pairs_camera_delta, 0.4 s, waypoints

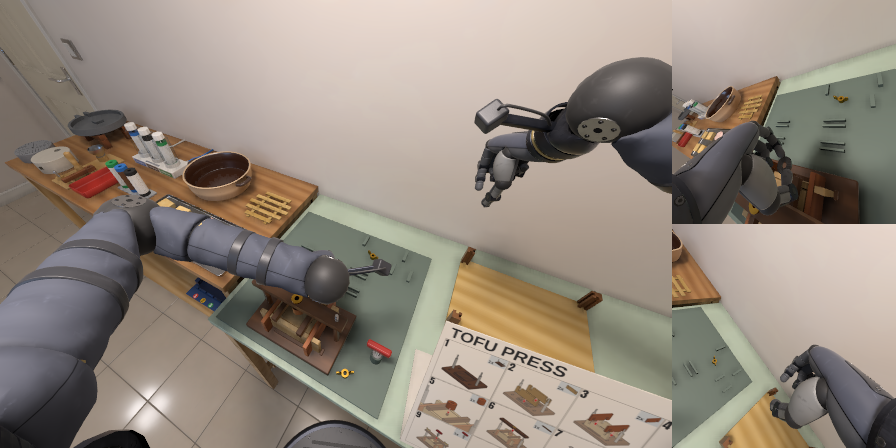R 266 -58 459, 0 69 72, 10 -72 69, 17, tips 15 24 124, 15 69 125, 6 43 74, -10 40 66, -22 39 60. L -21 142 613, 0 68 73, 20 72 -67, 10, tips 18 -29 107, 18 -63 109, 6 -44 65, -10 -42 57, -22 -41 52. Base. Camera 1514, 0 -69 -72

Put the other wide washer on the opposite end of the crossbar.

R: position x=+0 y=+0 z=+0 grip=-1 thumb thumb_x=+0 thumb_y=+0 thumb_z=+0 index index_x=+1 index_y=+1 index_z=+0 middle middle_x=+0 middle_y=+0 middle_z=+1 ring ring_x=-1 ring_y=+0 ring_z=+0 little little_x=+0 little_y=+0 little_z=+0 | L: position x=+20 y=+36 z=-70 rotation rx=-0.5 ry=-3.2 rz=-3.2 grip=-10 thumb thumb_x=+0 thumb_y=-4 thumb_z=-2 index index_x=+1 index_y=+6 index_z=-3 middle middle_x=+0 middle_y=+0 middle_z=+0 ring ring_x=+0 ring_y=+1 ring_z=+0 little little_x=+0 little_y=+0 little_z=+0 | base forward=+0 left=+0 turn_left=+0.0
